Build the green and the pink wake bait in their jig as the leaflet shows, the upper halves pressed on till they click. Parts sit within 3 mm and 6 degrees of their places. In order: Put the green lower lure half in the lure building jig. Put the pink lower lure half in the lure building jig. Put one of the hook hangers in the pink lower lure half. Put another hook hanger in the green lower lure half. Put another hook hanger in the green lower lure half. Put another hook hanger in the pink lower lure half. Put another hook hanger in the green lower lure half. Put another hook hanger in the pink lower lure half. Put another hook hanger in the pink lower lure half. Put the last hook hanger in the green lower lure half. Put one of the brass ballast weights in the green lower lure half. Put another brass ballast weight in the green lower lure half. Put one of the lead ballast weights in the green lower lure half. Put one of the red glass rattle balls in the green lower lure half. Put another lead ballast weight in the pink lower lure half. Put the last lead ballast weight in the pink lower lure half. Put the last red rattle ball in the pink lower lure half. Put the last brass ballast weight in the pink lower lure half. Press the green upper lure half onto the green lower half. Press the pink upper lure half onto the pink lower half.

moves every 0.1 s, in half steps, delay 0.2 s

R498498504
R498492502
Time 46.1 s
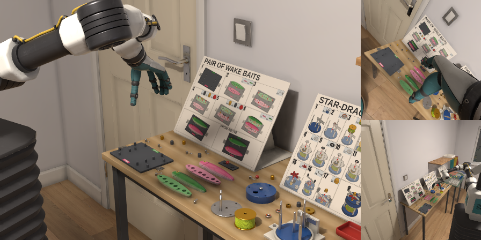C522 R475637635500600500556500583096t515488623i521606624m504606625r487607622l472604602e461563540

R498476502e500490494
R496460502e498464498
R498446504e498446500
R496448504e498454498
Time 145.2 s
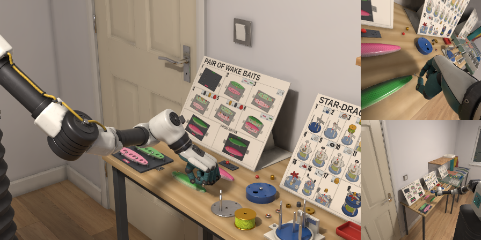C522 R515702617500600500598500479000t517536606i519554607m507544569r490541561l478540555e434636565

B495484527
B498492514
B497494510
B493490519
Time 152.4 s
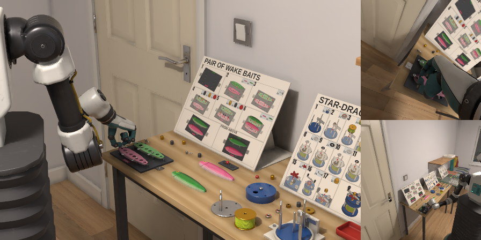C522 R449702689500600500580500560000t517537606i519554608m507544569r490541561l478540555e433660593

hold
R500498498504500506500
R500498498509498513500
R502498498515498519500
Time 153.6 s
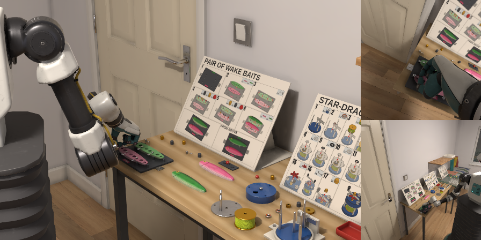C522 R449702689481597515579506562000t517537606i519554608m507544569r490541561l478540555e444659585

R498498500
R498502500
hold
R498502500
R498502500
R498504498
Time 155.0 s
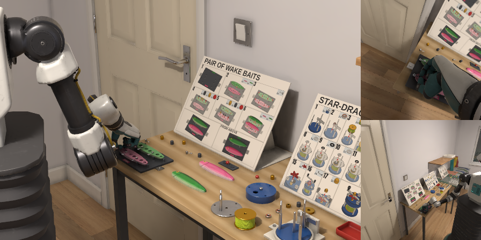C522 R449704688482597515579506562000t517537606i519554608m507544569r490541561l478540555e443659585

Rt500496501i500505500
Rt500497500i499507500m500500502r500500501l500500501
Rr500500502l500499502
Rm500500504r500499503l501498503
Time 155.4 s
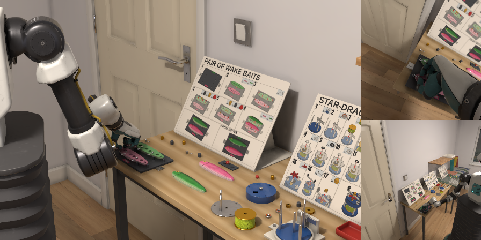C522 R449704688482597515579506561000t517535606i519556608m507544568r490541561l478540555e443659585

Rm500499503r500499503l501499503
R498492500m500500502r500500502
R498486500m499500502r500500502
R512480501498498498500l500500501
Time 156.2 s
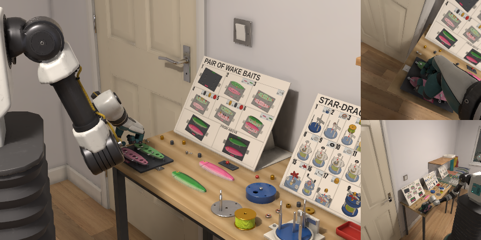C522 R454700689483598513577505564004t517533606i518561608m506543574r490540566l478539560e447657586

R604496499495486490500
R604496499495486490500
R604494499495486490500
R600496498495486490500
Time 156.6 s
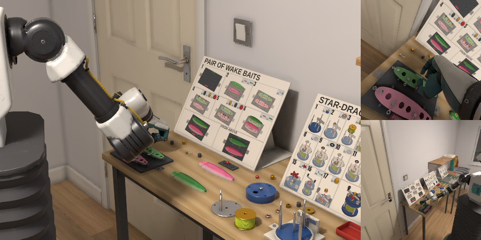C522 R476700688489599506570503571004t517533606i518561608m507543574r490540566l478539560e466648586

R600498498495486488500
R584510497495488490500
R556524498497492492500
R526526500498494494500
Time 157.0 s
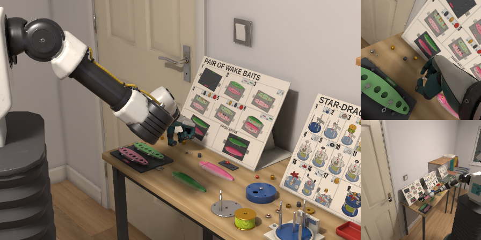C522 R498701688497600501563501578004t517533606i518561608m507543574r490540566l478539560e479636587

R506514500
R500502500
hold
hold
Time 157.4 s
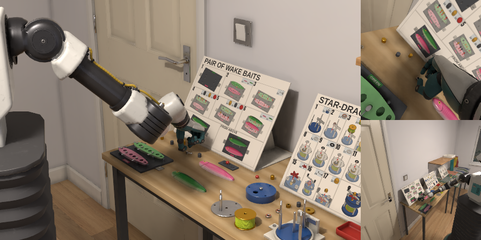C522 R504705688500600500560500580004t517533606i518561608m507543574r490540566l478539560e478637589

R496502500
R496508500
R498510500
R498508498
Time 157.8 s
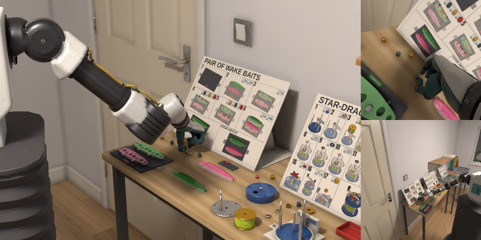C522 R504706687500600500560500580004t517533606i518561608m507543574r490540566l478539560e478637589

R498506500
R498504500
hold
hold
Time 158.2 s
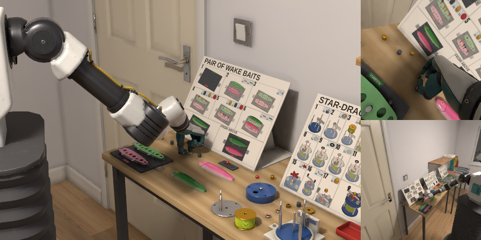C522 R504708687500600500560500580004t517533606i518561608m507543574r490540566l478539560e476639590

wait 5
Rt500505500i500495500
hold
Ri500495500
Ri500495500
Rt500496500i500499500
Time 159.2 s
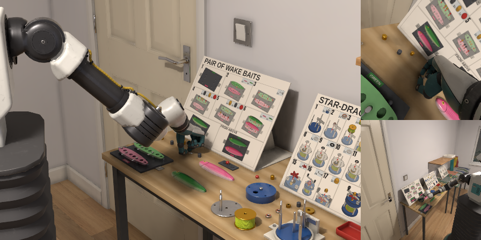C522 R504708687500600500560500580001t517535606i518559608m507543574r490540566l478539560e476639590

Rt500498499i500498498m500500499r500500499l500500499
R498498500t501500499m500500497r500500497l501500497
Rt501502499i501498499
Ri500498500m500500497r500500497l501500497
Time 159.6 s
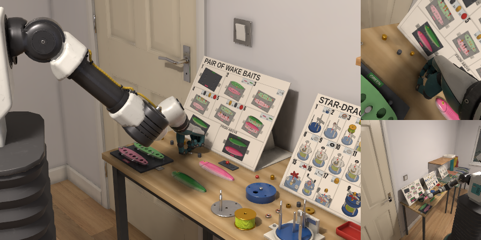C522 R504708687500600500560500580000t517535606i519556608m507543574r490540566l478539560e476639590

Rm500500497r500501498l500501498
R498492500
R496486500t500502500r500501499
R490470495500506500500
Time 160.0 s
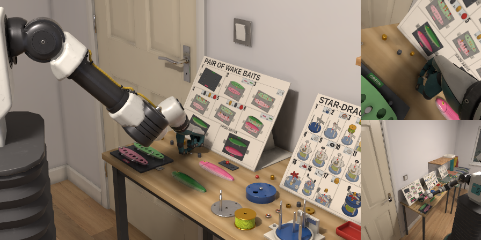C522 R504708688500600500560500580000t518536605i519554607m507543570r490540562l479539556e475639590

R477450485500518500500
R456446467500526500500i501498499
R431464448500532500500t500502499
R416484437498534500500
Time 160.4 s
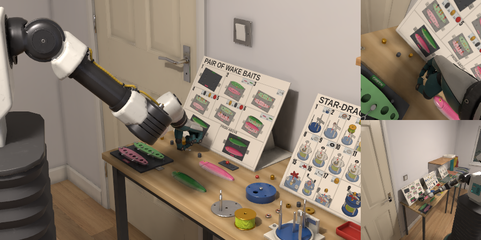C522 R502703686500600500564500577000t518536606i519554608m507543569r490541561l479540555e479636588

R410494434498536500500i500498499
R408498434498536500500
R410500434500536500500
R421506443498530500500
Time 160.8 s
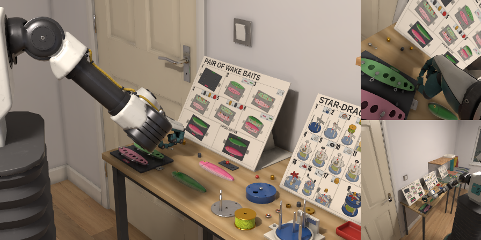C522 R486698675500600500581500559000t518536606i519554608m507543569r490541561l479540555e476640579

R442516458498524500500
R465518478498514502500
R485510491
R496500500498502500500
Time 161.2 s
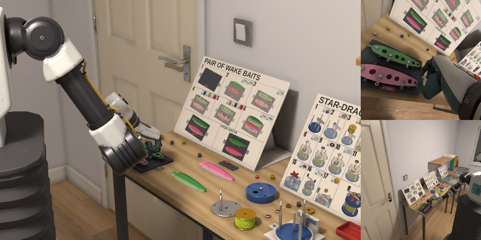C522 R472699664500600500591499542000t518536606i519554608m507543568r490541561l479540555e461651572

R498498500
hold
hold
hold
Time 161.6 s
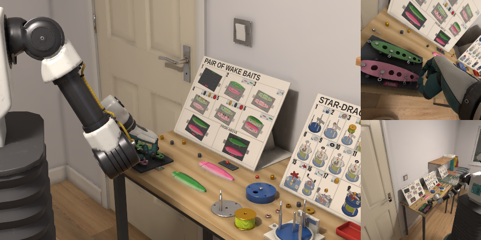C522 R469701662500600499593500538000t518536606i519554608m507543568r490541561l479540555e458653572

hold
R498500502
hold
R498498502
hold
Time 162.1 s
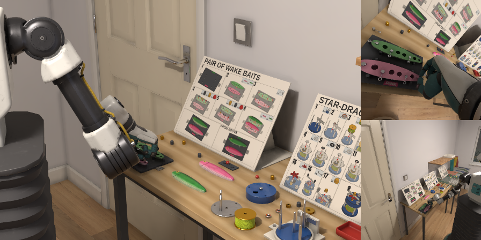C522 R469701662500600499593500538000t518536606i519554608m507543568r490541561l479540555e458653572

R498496500502500500500
hold
R500498498
R502498498
R502496498
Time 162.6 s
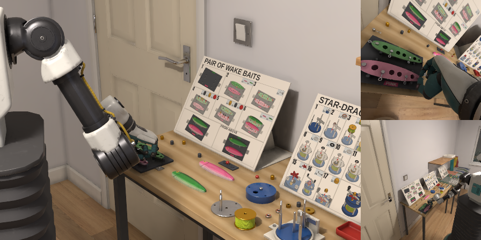C522 R469701662500600500593500538000t518536606i519554608m507543568r490541561l479540555e458653572

hold
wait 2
R498500500
R498502500
R498502500
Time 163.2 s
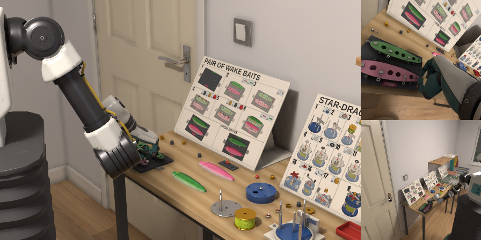C522 R470701661500600500593500538000t518536606i519554608m507543568r490541561l479540555e459652572

R498502500
R498504500
R498506500
R498506502
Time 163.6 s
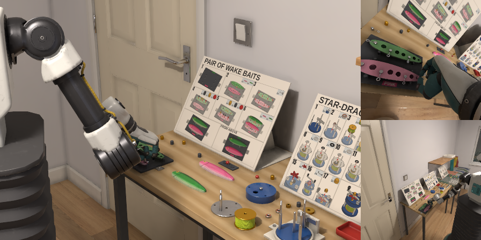C522 R470702661500600500593500538000t518536606i519554608m507543568r490541561l479540555e459652571

R498506502
hold
R498500500
hold
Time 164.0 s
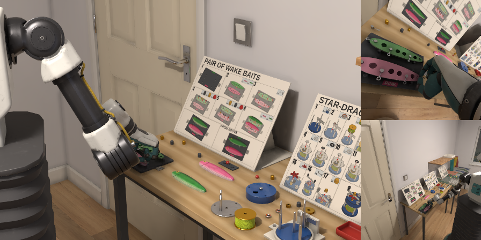C522 R470704661500600500593500538000t518536606i519554608m507543568r490541561l479540555e458653571

hold
R498498500
R498496500
hold
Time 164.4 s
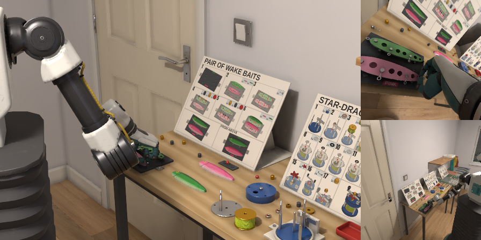C522 R470704661500600500593500538000t518536606i519554607m507543568r490541561l479540555e458653571

R498496500
hold
R498496500
R498494502
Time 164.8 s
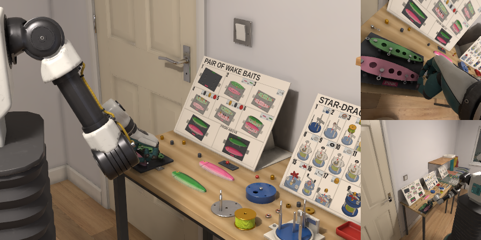C522 R470704661500600500593500538000t518536606i519554608m507543568r490541561l479540555e458653571

hold
hold
R498496500
R498494500
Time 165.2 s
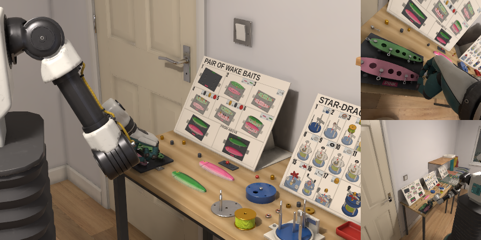C522 R470703661500600500593500538000t518536606i519554608m507543568r490541561l479540555e458653571

R498492500
R498492500
R498492502
hold
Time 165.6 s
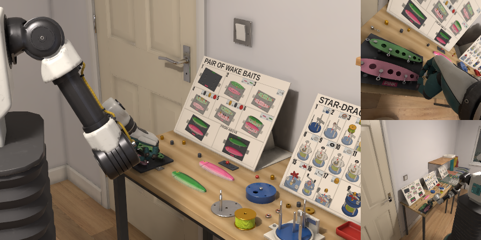C522 R470703661500600500593500538000t518536606i519554608m507543568r490541561l479540555e458653571

hold
hold
R496498500506502500500
R496498500514504499500
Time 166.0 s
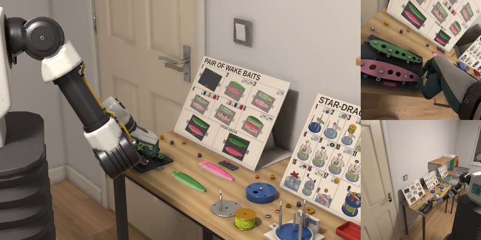C522 R470702661500600500593500538000t518536606i519554608m507543568r490541561l479540555e459652571

R496498498518504499500
R498498498516504501500
R498498500510504501500
hold
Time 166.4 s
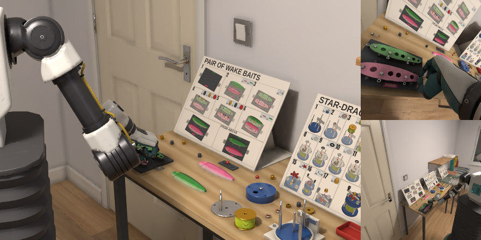C522 R470702661500600510593496535000t518536606i519554608m507543568r490541561l479540555e459652568

hold
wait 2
R498500502
hold
R498502500
